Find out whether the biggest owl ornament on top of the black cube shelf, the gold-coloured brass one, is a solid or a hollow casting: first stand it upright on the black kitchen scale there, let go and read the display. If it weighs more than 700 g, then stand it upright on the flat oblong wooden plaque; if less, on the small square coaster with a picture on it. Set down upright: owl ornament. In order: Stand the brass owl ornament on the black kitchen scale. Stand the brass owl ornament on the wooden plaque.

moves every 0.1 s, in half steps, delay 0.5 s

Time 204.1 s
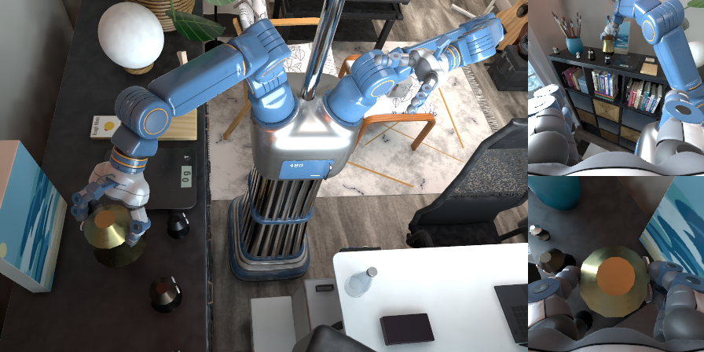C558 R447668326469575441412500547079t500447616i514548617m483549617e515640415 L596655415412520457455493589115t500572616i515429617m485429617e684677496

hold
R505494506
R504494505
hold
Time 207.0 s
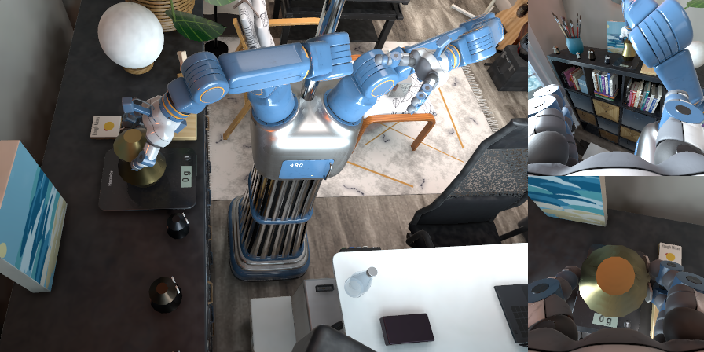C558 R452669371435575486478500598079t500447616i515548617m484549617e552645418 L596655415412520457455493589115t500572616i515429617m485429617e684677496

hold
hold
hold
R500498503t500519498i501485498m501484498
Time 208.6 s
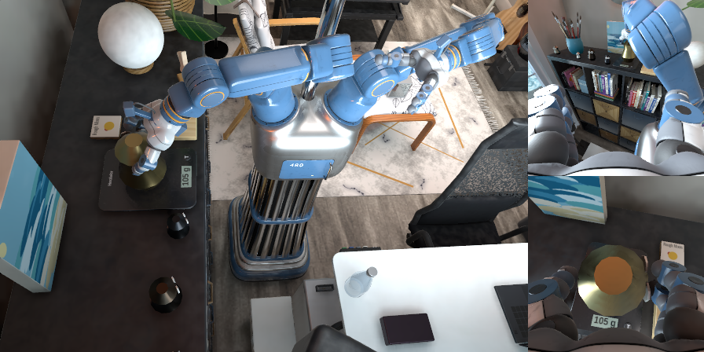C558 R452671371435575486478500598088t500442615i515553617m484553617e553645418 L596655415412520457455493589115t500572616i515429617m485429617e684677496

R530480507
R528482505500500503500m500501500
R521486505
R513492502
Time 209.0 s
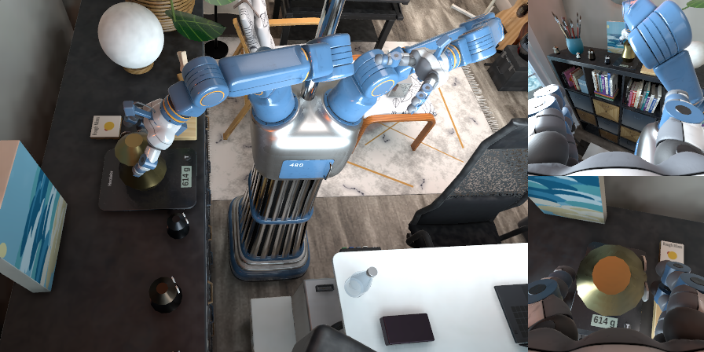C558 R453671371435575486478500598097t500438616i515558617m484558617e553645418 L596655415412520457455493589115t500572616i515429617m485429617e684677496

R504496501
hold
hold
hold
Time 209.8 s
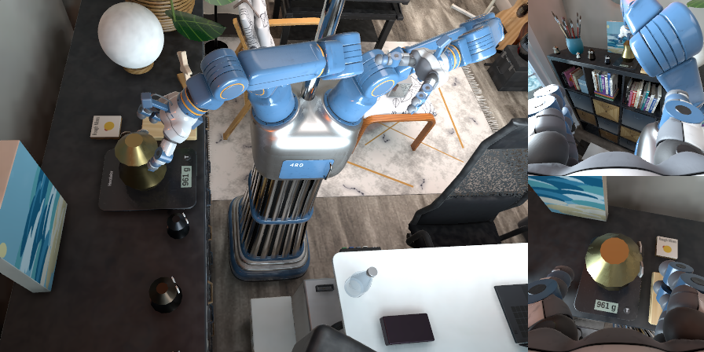C558 R460666373434573486478500598102t500437615i515561617m485562617e559646421 L596655415412520457455493589115t500572616i515429617m485429617e684677496

R497500500
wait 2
R490508497
R481516496
R475520494
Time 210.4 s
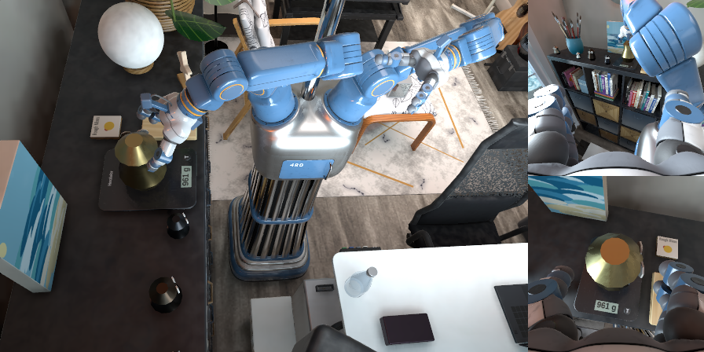C558 R460667372434573486478500598102t500437615i515561617m485562617e559646421 L596655415412520457455493589115t500572616i515429617m485429617e684677496

R473520493
R475518494499500502500
R481514496
R488508499
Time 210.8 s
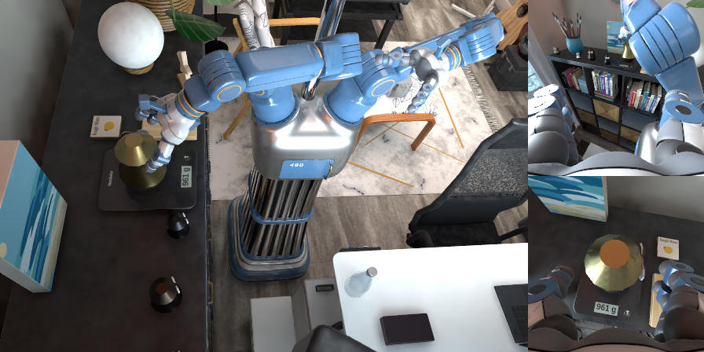C558 R458668372434573486478500598102t500437615i515561617m485562617e558646421 L597655415412520457455493589115t500572616i515429617m485429617e684677496

hold
hold
Rt500504500i500497500m500497500
Rt500506500i500495500m500495500
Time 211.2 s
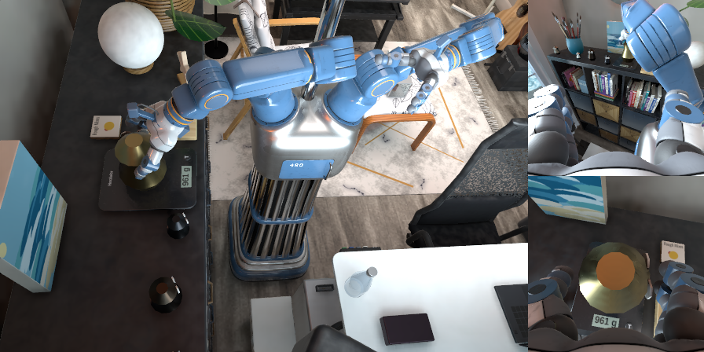C558 R453672371433573485478500598102t500437615i515561617m485562617e555646418 L596655415412520457455493589115t500572616i515429617m485429617e684677496

Rt500506500
Rt500506500i500495500m500495500
Rt500506500i500495500m500495500
Rt500506500i500495500m500495500
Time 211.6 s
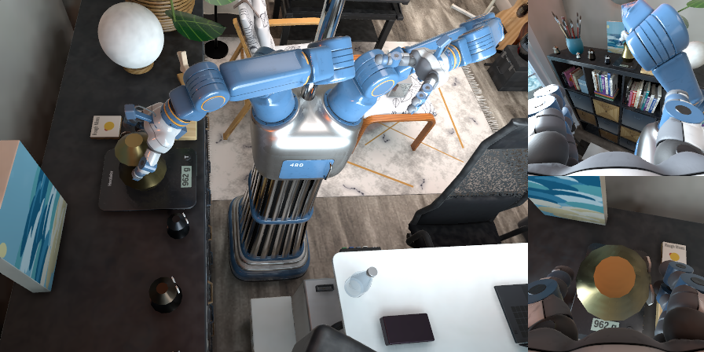C558 R452673371433573485478500598102t500437615i515561617m485562617e554646417 L596655415412520457455493589115t500572616i515429617m485429617e684677496

Rt500501500i500495500m500495500
Ri500495500m500495500
Ri500495500m500495500
Ri500495500m499500500
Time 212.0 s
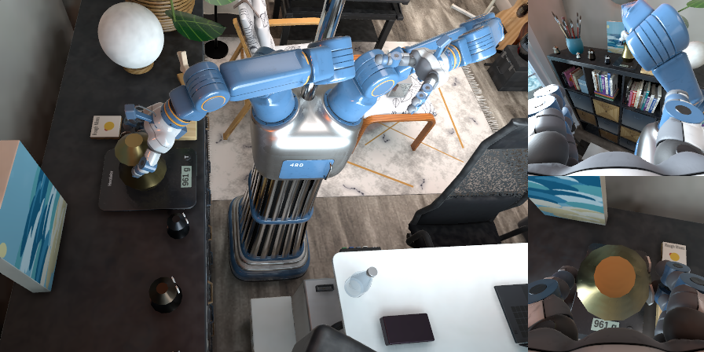C558 R452673370433573485478500598090t500444615i515556617m485556617e554646417 L596655415412520457455493589115t500572616i515429617m485429617e684677496

Rt500502501i501500500m500499500
Rt500516500i500491500m500490500
Rt500529497i500481498m500479498
Rt500537491i500472494m500471494
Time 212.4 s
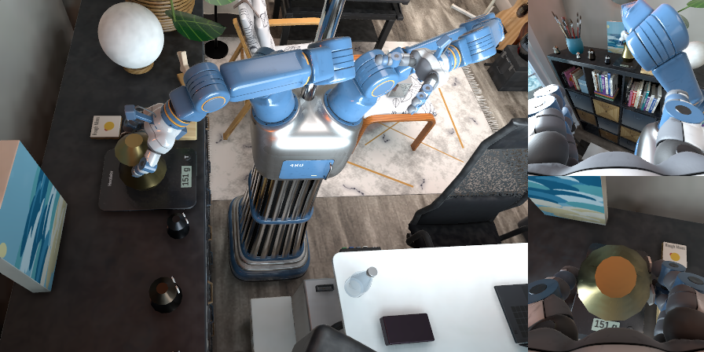C558 R452673370433573485478500598084t500445615i515551617m485551617e554646417 L596655415412520457455493589115t500572616i515429617m485429617e684677496

hold
Rt500536490i500471493m500471493
hold
Rm500471494
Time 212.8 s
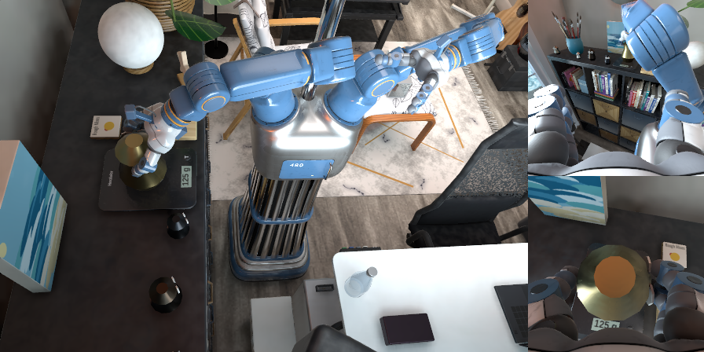C558 R452673370433573485478500598080t500446616i515549617m485550617e554646417 L596655415412520457455493589115t500572616i515429617m485429617e684677496

R500498503
R500496503
R500486503
R500476503
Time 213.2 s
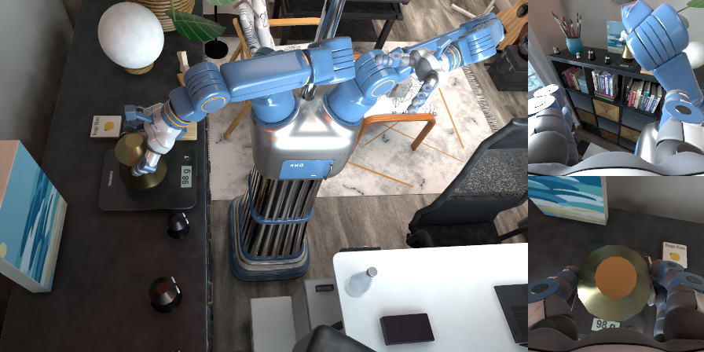C558 R452673370433573485478500598079t500448616i515549617m485549617e554646417 L596655415412520457455493589115t500572616i515429617m485429617e684677496

R502468501
R503470502
R505474503
hold
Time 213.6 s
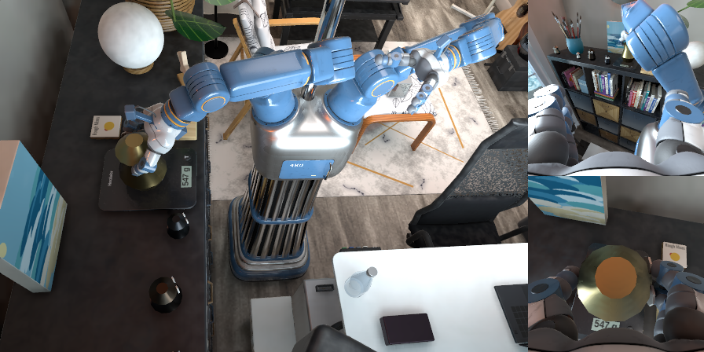C558 R452673370433573485478500598078t500448616i514549617m484549617e554646417 L596655415412520457455493589115t500572616i515429617m485429617e684677496

hold
hold
R503496512500508500500i503471494m502471494
R506496526500516500500
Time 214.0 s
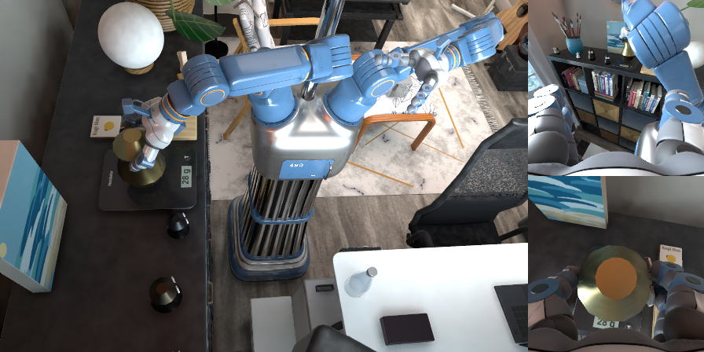C558 R452668370433573485478500598078t500448616i514549617m484549617e552645418 L596655415412520457455493589115t500572616i515429617m485429617e684677496

R508498540500524500500
R511498550500530500500
R511500557500534500500
R510500559500536500500
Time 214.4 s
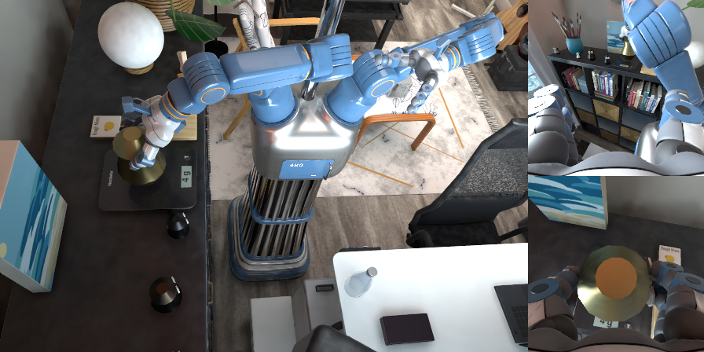C558 R452668371433573487480500598078t500448616i514549617m484549617e553646418 L596655415412520457455493589115t500572616i515429617m485429617e684677496

R510500559500536500500
R510500559500536500500
R511500557500536500500
R511502557500536500500
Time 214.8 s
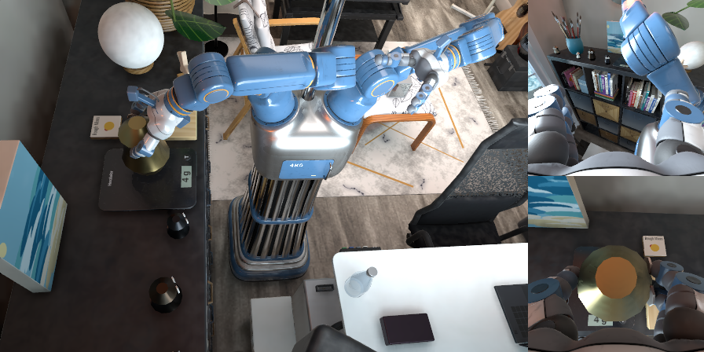C558 R453669381432573501502500600079t500448616i514549617m484549617e557651414 L596655415412520457455493589115t500572616i515429617m485429617e684677496

R508500557500536500500
R509500556500536500500
R509500556500536500500
R508500550500532500500
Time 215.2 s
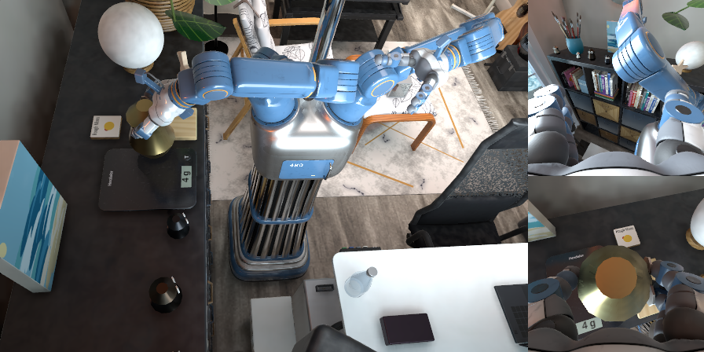C558 R455670392434573518526500597079t500448616i514549617m484549617e558655411 L596655415412520457455493589115t500572616i515429617m485429617e684677496

R508502537500522500500
R505506523501514498500
R503506512501508498500
R502504504
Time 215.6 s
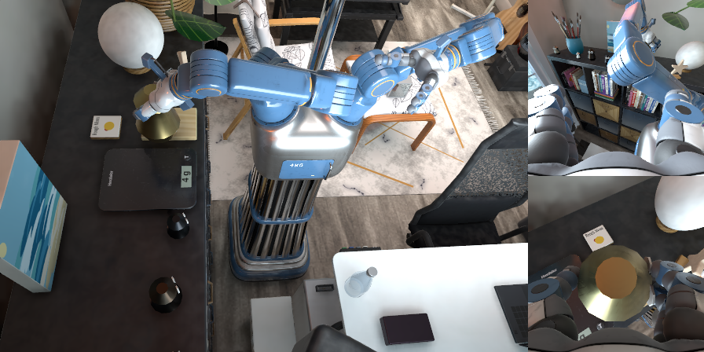C558 R457671406443573537554500584079t500448616i514549617m484549617e557661405 L596655415412520457455493589115t500572616i515429617m485429617e684677496

hold
R503496500
hold
hold
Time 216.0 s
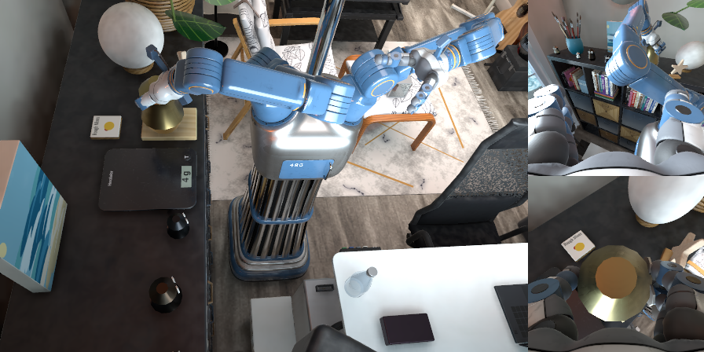C558 R457673411448574544564500577079t500448616i514549617m484549617e555663403 L596655415412520457455493589115t500572616i515429617m485429617e684677496

R502496501
R500500503t500527495i502477497m502477497
Rt500510500i501492500m501492500
Rt500499500i499500500m499500500
Rt500499500i499501500m499501500
Rt500499500i500502500m500502500
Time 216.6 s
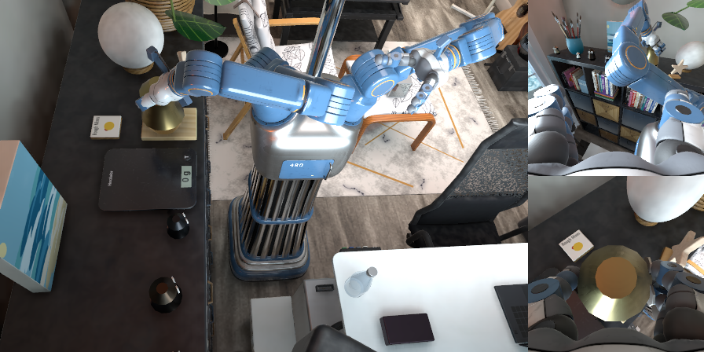C558 R458674411448573544564499577079t500448616i514549617m484549617e556663403 L596655415412520457455493589115t500572616i515429617m485429617e684677496

Rt500499500i500502500m500502500
Rt500496500i500507500m500506500
Ri501506500m500506500
Rt500497501i501505500
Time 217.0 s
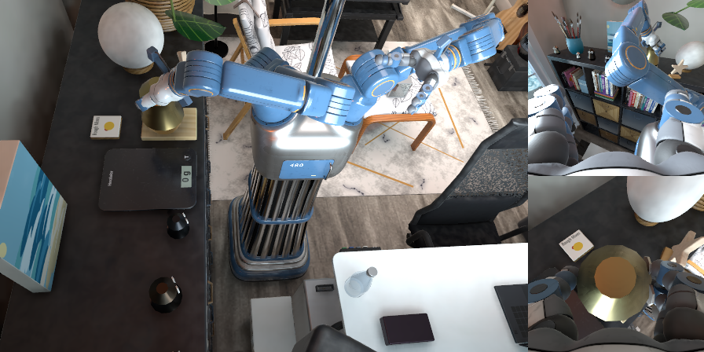C558 R458674411448573544564499577082t500445615i514550617m484550617e556663403 L596655415412520457455493589115t500572616i515429617m485429617e684677496

Rt500498501
R502500501t500497501i500503500m501503500
R513500492t500492500i500508500m501508500
R528498481t500491500i500509500m500508500
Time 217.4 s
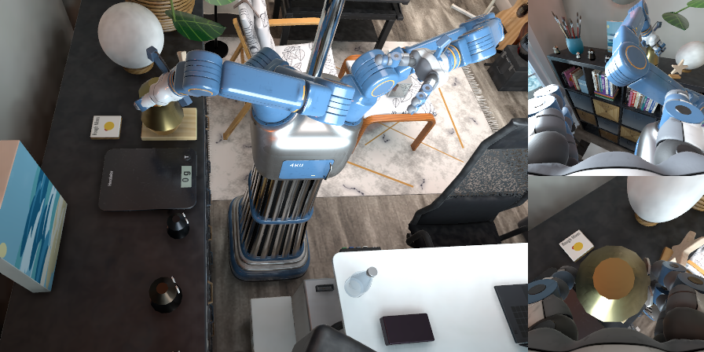C558 R457674411448573544564499577089t500442615i514553618m484554618e556663403 L596655415412520457455493589115t500572616i515429617m485429617e684677496

R542494469e527502514
R549492459t500499500e529496521
R555488454t500502500e525504513
R557482452500500500500t500503500m500501500e520510507
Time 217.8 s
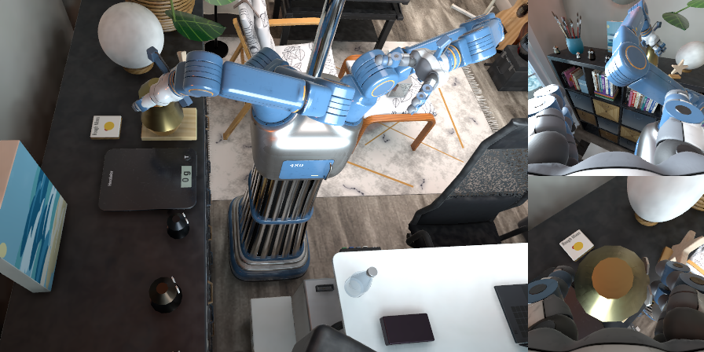C558 R458674411448573544564499576098t500437616i515557618m485558618e556663403 L596655415412520457455493589115t500572616i515429617m485429617e684677496

R555478451e514508505
R554476452
R543480464
R529486477e504492508
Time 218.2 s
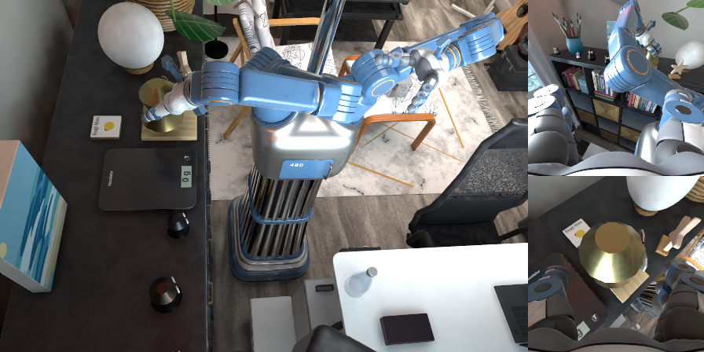C558 R468672403448573544564500577112t500431616i515566618m485565618e561664405 L596655415412520457455493589115t500572616i515429617m485429617e684677496

R513492489e503488510
R503498500e501494506
hold
hold
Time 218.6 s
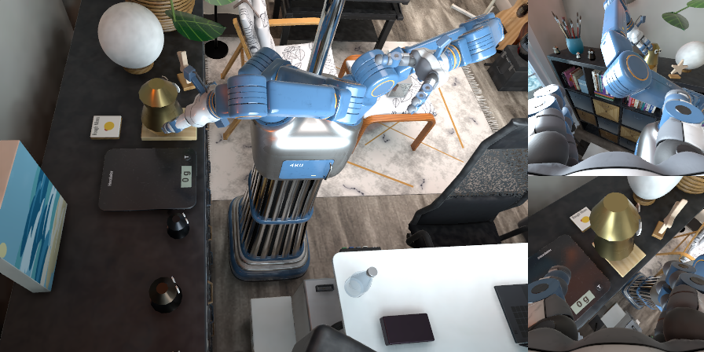C558 R481667392448573544564500577110t500433616i515566618m484566617e564666407 L596655415412520457455493589115t500572616i515429617m485429617e684677496

hold
hold
hold
hold
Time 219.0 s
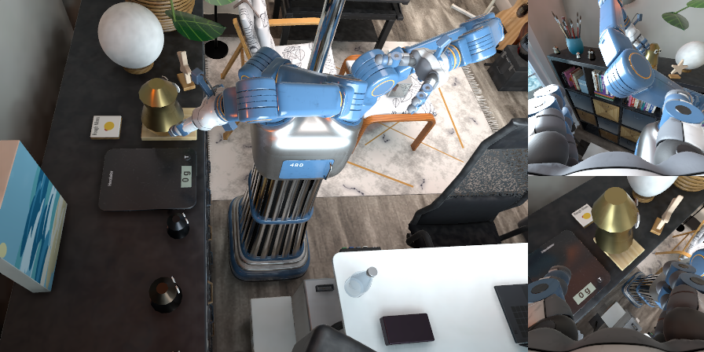C558 R483666391448573544564500577110t500433616i515566618m484566617e564664408 L596655415412520457455493589115t500572616i515429617m485429617e684677496

hold
hold
hold
hold
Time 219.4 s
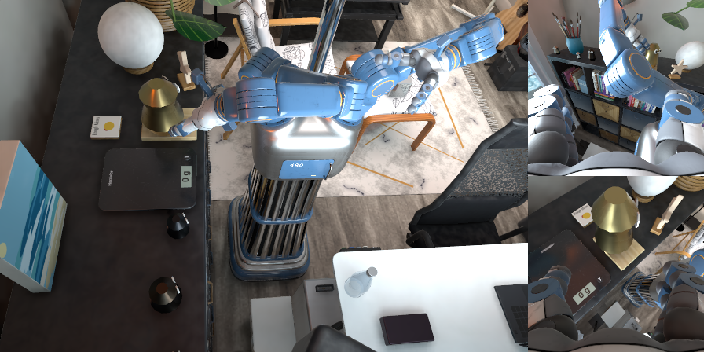C558 R483666391448573544564500577110t500433616i515566618m484566617e564664408 L596655415412520457455493589115t500572616i515429617m485429617e684677496

hold
hold
hold
hold
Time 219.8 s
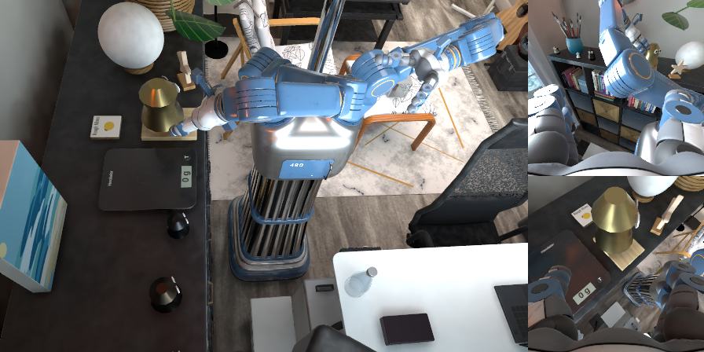C558 R482666391448573544564500577110t500433616i515566618m484566617e564664408 L596655415412520457455493589115t500572616i515429617m485429617e684677496

done
